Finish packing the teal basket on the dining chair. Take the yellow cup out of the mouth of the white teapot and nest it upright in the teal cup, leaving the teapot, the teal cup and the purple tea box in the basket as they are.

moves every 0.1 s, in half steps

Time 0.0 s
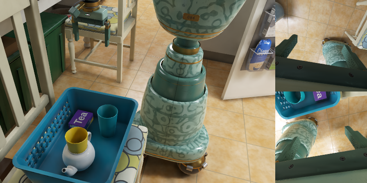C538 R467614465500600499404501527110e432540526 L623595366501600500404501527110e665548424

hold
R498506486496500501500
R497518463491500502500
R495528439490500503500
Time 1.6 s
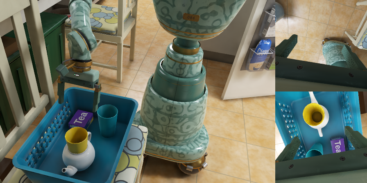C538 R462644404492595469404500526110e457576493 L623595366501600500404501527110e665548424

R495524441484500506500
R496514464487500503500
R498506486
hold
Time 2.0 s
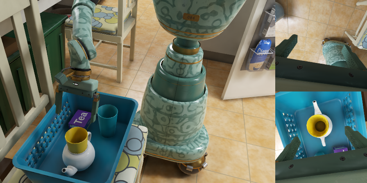C538 R462647397490592463404500526110e461577488 L623595366501600500404501527110e665548424

hold
R500502500498500501496
R504514492
R506532482500500500492
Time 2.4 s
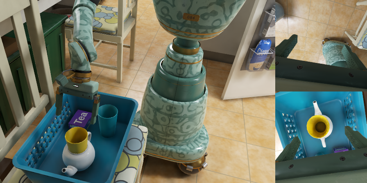C538 R462649396490592462404500526110e462577487 L623595366501600500404501527110e665548424

R506546474
R504554471500500500488
R501552476
R499542483498500501496
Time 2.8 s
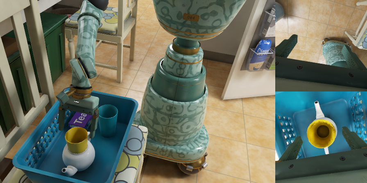C538 R462660391490592463404500526094e470578478 L623595366501600500404501527110e665548424

R497526490
R496514493
R497506497
R500502500
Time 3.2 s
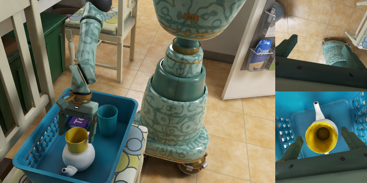C538 R462663389489592462404500526094e474577473 L623595366501600500404501527110e665548424

hold
R500498500500500500471
hold
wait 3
R500496500500500500491
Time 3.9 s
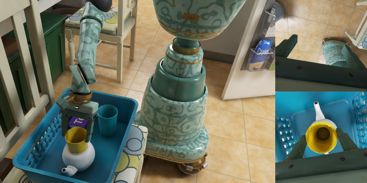C538 R462663389489592462404500526073e474577473 L623595366501600500404501527110e665548424

R500494500
R500488500
R500482500
hold
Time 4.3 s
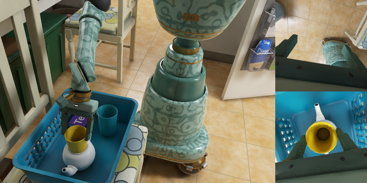C538 R462660389489592462404500526073e473577474 L623595366501600500404501527110e665548424

R501496502
hold
hold
R500476500
R500450500499500498500
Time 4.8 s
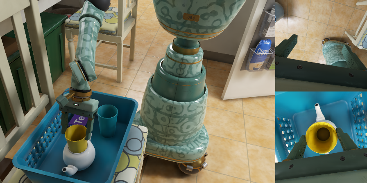C538 R462659389489592462403500526073e471577476 L623595366501600500404501527110e665548424

R498430501
R501422504
R510422518
R521434537
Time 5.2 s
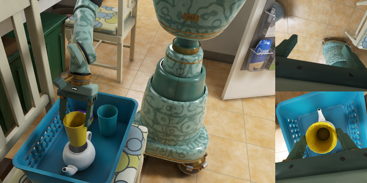C538 R463643391490592462404500526073e464576483 L623595366501600500404501527110e665548424

R536462564
R548490585e477512575
R555506595e482512578
R556510597e490510577
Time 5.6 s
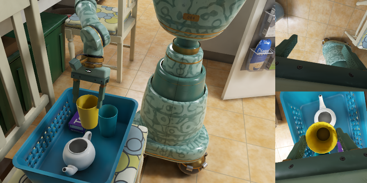C538 R472639407490592462404500526073e459579498 L623595366501600500404501527110e665548424

R553510594e496508572
R550510586e499506564
R541508570
R531506552
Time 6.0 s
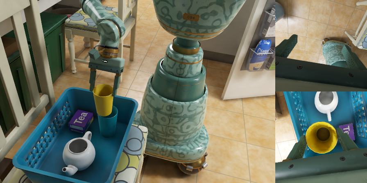C538 R482641424490592462404500526073e459580511 L623595366501600500404501527110e665548424

R517504530
hold
hold
hold
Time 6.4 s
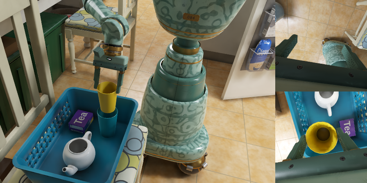C538 R484642428490592462404500526073e459580514 L623595366501600500404501527110e665548424

R498518501
R498540501
R498558501
R501566502
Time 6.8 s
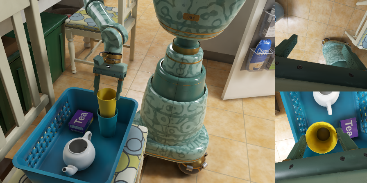C538 R484651428490592462404500526073e461582513 L623595366501600500404501527110e665548424

R501566502
R501560502
R498550501
R500538500
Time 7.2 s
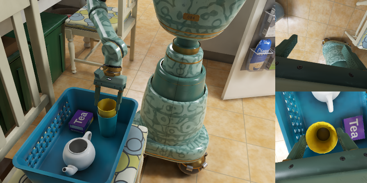C538 R484663428490592462404500526073e465584512 L623595366501600500404501527110e665548424

R500524500
R501512502
R501504502
hold
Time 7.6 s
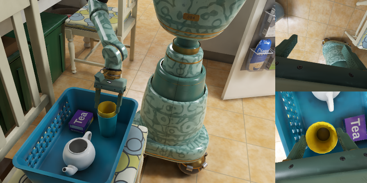C538 R484666428490592462404500526073e467585511 L623595366501600500404501527110e665548424

hold
R498502501500500500519
hold
hold
hold
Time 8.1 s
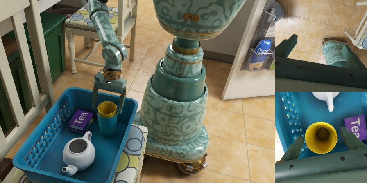C538 R484666428490592462404500526092e467585511 L623595366501600500404501527110e665548424

R501488502500500500506
R502468506
R502448509500500500512e476488512
R502430509e472484513
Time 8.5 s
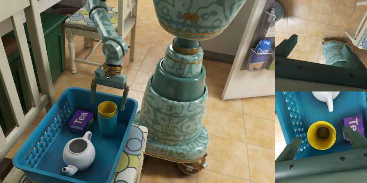C538 R484660429490592462404500526110e464584513 L623595366501600500404501527110e665548424

R503420510e473482515
R503418510
R503426510
R501438507
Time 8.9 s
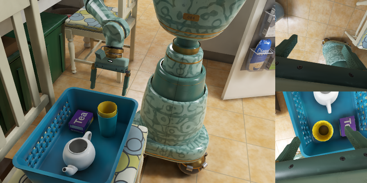C538 R485643431490592462403500526110e459580516 L623595366501600500404501527110e665548424

R500458506
R500480503
hold
hold
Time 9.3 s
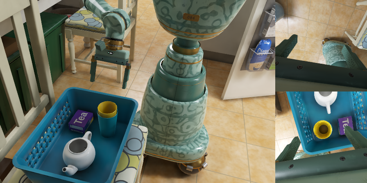C538 R485638432490592462403500526110e458579517 L623595366501600500404501527110e665548424

hold
hold
hold
hold
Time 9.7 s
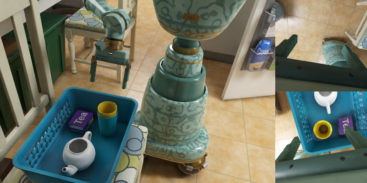C538 R485638432490592462403500526110e458579517 L623595366501600500404501527110e665548424

hold
hold
hold
hold
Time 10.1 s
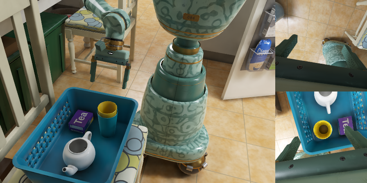C538 R485638432490592462403500526110e458579517 L623595366501600500404501527110e665548424

done
